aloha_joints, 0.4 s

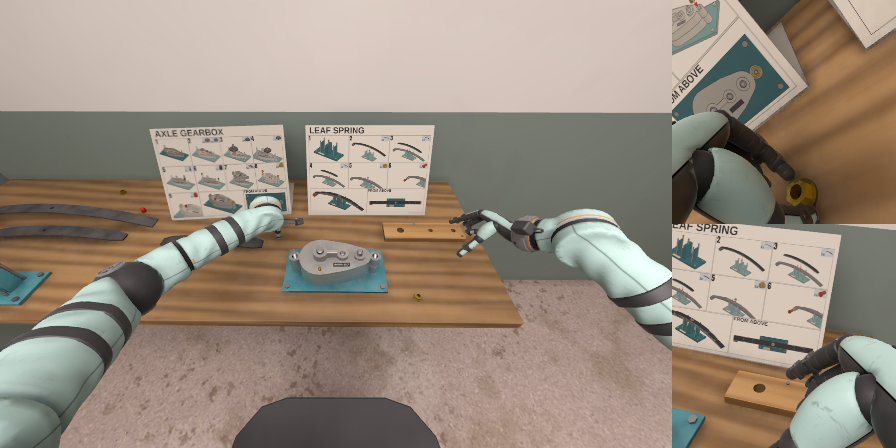R joints 12 65 -3 121 84 -62 74, 465 -276 189, 10 63 -77, 99 -16 0, 59, tips 13 -10 103, 13 87 105, 5 36 62. L joints 58 34 -56 69 50 -79 93, 627 191 15, 0 0 -100, -94 -34 0, 13, tips 12 -21 105, 13 -58 105, 5 -36 62. Torso joints 280. Base. Head 0 41. Camera 123 -1 588, 69 0 -73, 0 -100 0
[1.007, 0.586, -0.983, 1.208, 0.871, -1.385, 1.626, 0.16, 0.012, -0.021, 0.105, 0.013, -0.058, 0.105, 0.005, -0.036, 0.062, 0.202, 1.139, -0.054, 2.103, 1.473, -1.079, 1.283, 0.73, 0.013, -0.010, 0.103, 0.013, 0.087, 0.105, 0.005, 0.036, 0.062, 0.280, 0.000, 0.000, 0.000, 0.001, 0.722]

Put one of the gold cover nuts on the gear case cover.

[0.933, 0.779, -0.868, 1.532, 0.980, -1.425, 1.662, 0.16, 0.013, -0.021, 0.105, 0.013, -0.058, 0.105, 0.005, -0.036, 0.062, 0.316, 1.146, -0.160, 1.959, 1.818, -1.156, 0.757, 0.44, 0.013, 0.008, 0.105, 0.013, 0.074, 0.106, 0.005, 0.036, 0.062, 0.280, 0.000, 0.000, 0.000, 0.001, 0.722]
